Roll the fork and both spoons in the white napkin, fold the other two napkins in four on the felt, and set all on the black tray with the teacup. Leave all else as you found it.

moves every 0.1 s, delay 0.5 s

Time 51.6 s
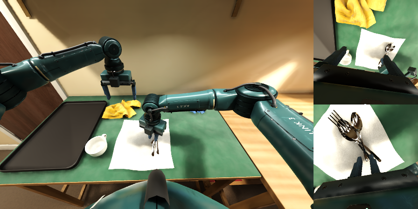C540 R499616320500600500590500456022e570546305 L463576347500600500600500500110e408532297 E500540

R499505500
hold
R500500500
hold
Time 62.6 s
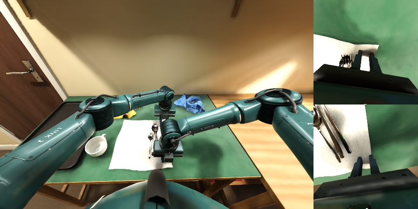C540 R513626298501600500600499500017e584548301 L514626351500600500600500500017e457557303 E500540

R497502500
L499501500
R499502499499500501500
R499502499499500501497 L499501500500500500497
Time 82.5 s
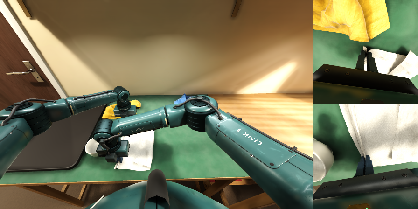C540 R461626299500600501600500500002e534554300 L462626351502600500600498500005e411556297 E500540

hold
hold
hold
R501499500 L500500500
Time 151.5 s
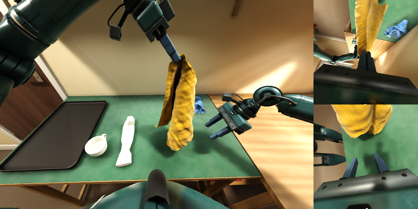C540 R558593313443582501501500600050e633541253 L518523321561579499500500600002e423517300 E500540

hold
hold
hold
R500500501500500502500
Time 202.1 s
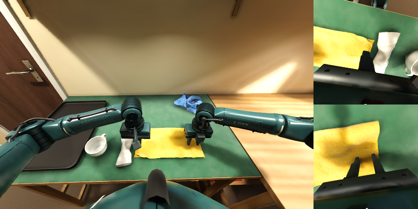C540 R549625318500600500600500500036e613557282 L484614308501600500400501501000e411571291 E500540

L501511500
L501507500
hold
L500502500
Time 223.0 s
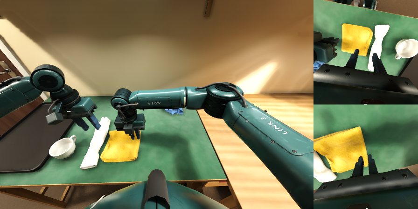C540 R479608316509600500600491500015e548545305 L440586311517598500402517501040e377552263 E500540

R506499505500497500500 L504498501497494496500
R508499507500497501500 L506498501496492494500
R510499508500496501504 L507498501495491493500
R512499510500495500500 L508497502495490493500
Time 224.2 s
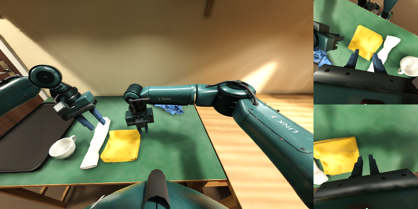C540 R489607325507600501599493515019e558544306 L447583313540591495413536467040e376553262 E500540

R521498518500491500500 L508499501494487494500
R522499519500491501500 L508500501494488495500
R522499519500491501500 L508500501493489496503
R522498519500491501500 L508500502492489496500
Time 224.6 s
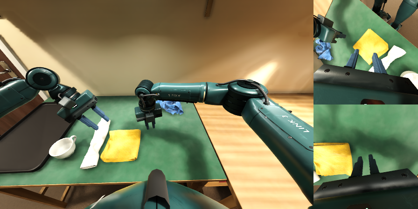C540 R498606332505600501596494527020e565544305 L451581314553585498428543446040e375554260 E500540

R522498519500491501500 L509500502491489496500
R522498519500491501500 L509501501489488495500
R522498519499491500504 L510500501488488494504
R521498519499491500500 L510500501488489494500
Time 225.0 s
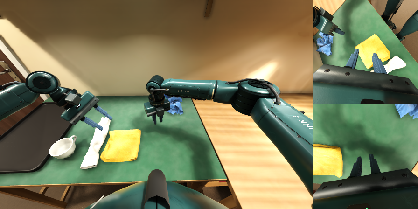C540 R507606340504600502591495540023e571543305 L455581314560580500443542429040e375555259 E500540

R521499519500491501500 L509500501489490493500
R521499518500491501500 L509501501489490493500
R520499517500492501500 L510500501489490492504
R519499516500492500500 L510500501489491491500
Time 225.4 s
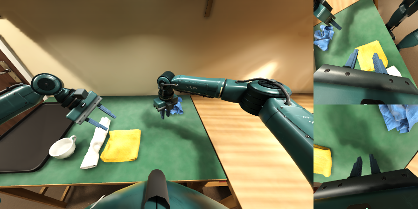C540 R517605349503600501585497553026e576543304 L459581315566575498460533415047e376556260 E500540

R519499516500492500500 L509500502490492490500
R517498515500493500500 L508500502492493490500
R516499514500493501500 L508500501492494490503
R515499513499493501500 L508500500493494491500
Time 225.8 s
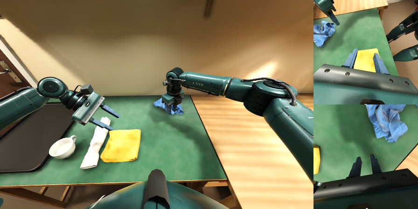C540 R526604356501600501577498563027e579543303 L463581315574567496476520405051e376558260 E500540

R514499512499494500500 L507500501495495491500
R511499510500495500500 L506500501496496491500
R510499509500496500500 L506500500496497492500
R509500507500497500500 L505500500497497494500
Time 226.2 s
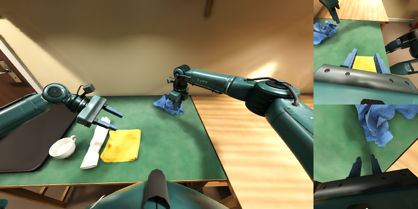C540 R534604363501600501569499572027e579543303 L467581316584555496489509401054e376561258 E500540

R507500506500497500507 L504500501498497495506
R505499504 L502500500499499496500
R502499502500499500500 L501500500e499499499
R501500502 L501500500500500499500e499497500
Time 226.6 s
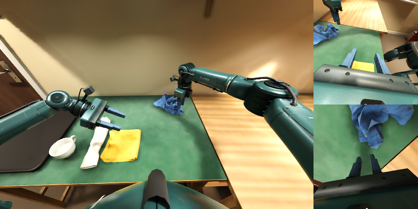C540 R540603368500600500563500577027e578543303 L470581316590543498496502400054e376563257 E500540

hold
hold
hold
R500503499500499500500
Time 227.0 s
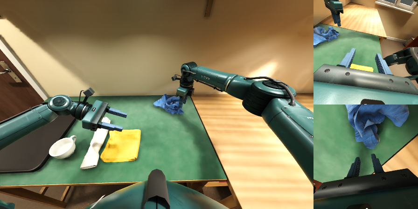C540 R542603369500600500561500579034e577543304 L471581316593538499499500400060e376564256 E500540

R499506498500498500500
R498510497501496500500
R498514496501495500500
R498518495500494499500
R497520495500493499500
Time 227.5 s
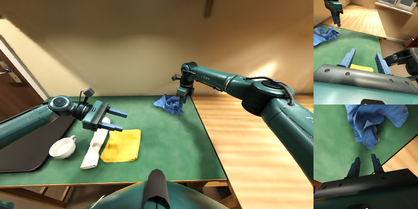C540 R542604370500600500560500580034e577544304 L471581316593537499499500400060e376563256 E500540

R496520495501493500500
R498520494501493500500
R498519495501494500500
R497517496501495500500
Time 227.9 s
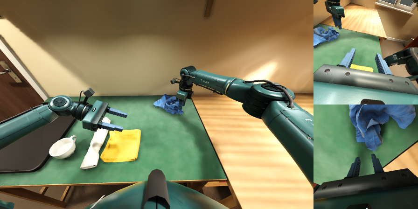C540 R541609368501600501554499584034e578546303 L471581316593537499499500400060e376563256 E500540

R498513497500496500500
R499510498500497500500
R500506501
R502503505
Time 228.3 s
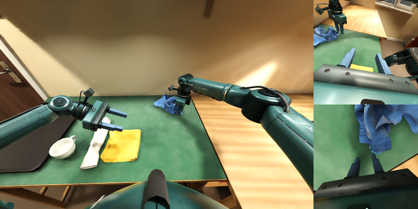C540 R540618366501600502545498589034e579550302 L471581316593537499499500400060e376563256 E500540

R504502509
R505502511
R505501512
R505501511
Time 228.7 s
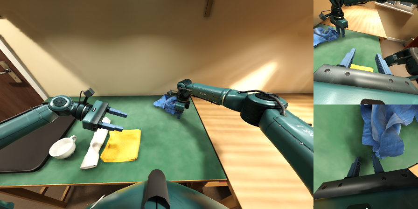C540 R539623365501600502541497591034e579553302 L471581316593537499499500400060e376563256 E500540

R504502509
R503502506
R501503503
R500505501
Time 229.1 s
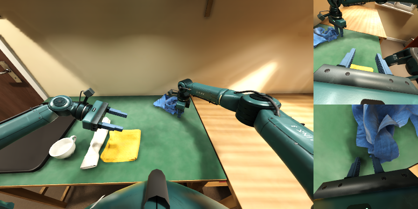C540 R541624370501600502541498591034e574553303 L471581316593537499499500400060e376563256 E500540

R500506501
R500505500
L500501501
hold
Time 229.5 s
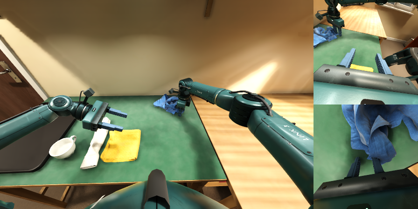C540 R542625372501600502541498591034e571554303 L471581316593537499499500400060e376563256 E500540

hold
hold
hold
R500504500
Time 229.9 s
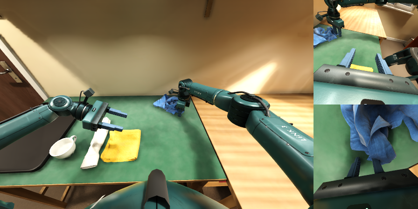C540 R542625373501600503541497591033e570555304 L471581316593537499499500400060e376563256 E500540

R501503500500500500496
R501502501
R501502501499500500495
R501503501
R500503501499500500496
R501503502
R501503501500500500496
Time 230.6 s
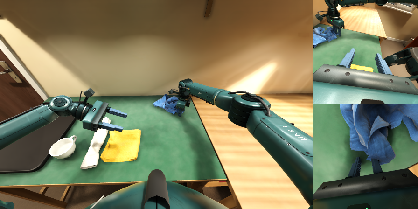C540 R543625373501600503541497591029e571555304 L471581316593537499499500400060e376563256 E500540

R501503502
R501503501500500500495
R501503502
R501503501499500501496
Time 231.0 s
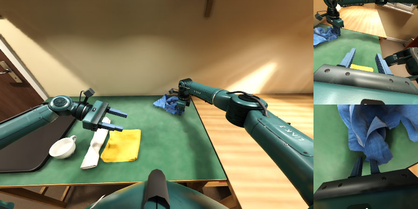C540 R543625374501600502541497591020e568555304 L471581316593537499499500400060e376563256 E500540

R501503501
R501503501
hold
hold
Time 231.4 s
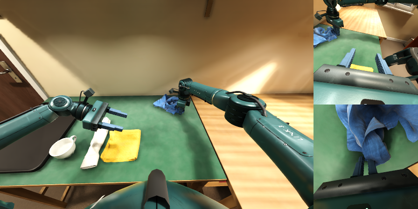C540 R543625375501600503542497591009e568555304 L471581316593537499499500400060e376563256 E500540

hold
R500503500500500499495
hold
hold
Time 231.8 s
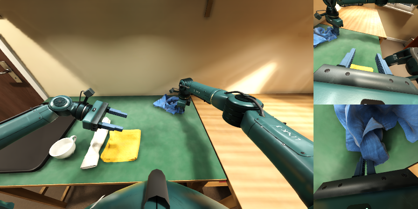C540 R544625375501600502542498591007e566555304 L471581316593537499499500400060e376564256 E500540

R501503500
hold
hold
R501500499500500501500
R501497498501499501500
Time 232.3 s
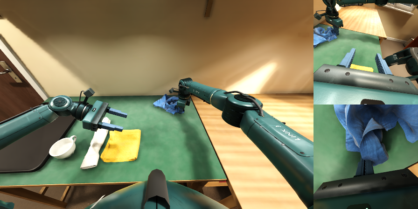C540 R543625375501600502541497591002e566555304 L471581316593537499499500400060e376563256 E500540

R500491496501499501500
R500485494502499502500
R500482493502499502500
R500481493502499502500
R499480492501499503500
R499479492501498503500
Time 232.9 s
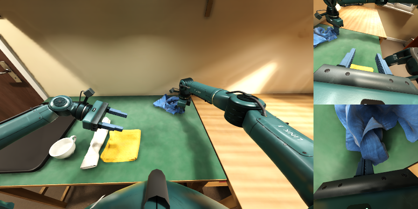C540 R544624374500600503541497591002e571554303 L471581316593537499499500400060e376563256 E500540

R500478492501498503500
R499477492501498504500
R499475492501498504500
R498474491501497504500
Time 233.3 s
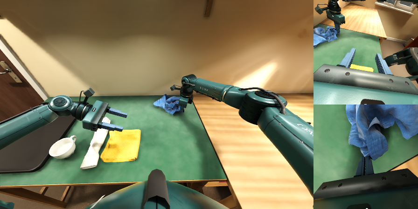C540 R543616371497600506539495592002e581549302 L471581316593537499499500400060e376563256 E500540

R498472491501496504500
R498470490501496504500
R498469490501496505500
R498469489501496505500
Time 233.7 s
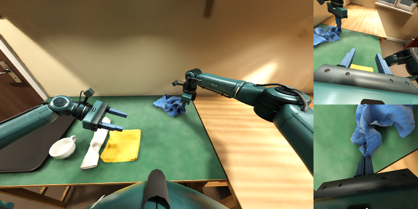C540 R543606368492599508537495593002e589545300 L471581316593537499499500400060e376563256 E500540

R498468489501496505500
R497467489501495505500
R497468489500495505500
R497468489500496505500
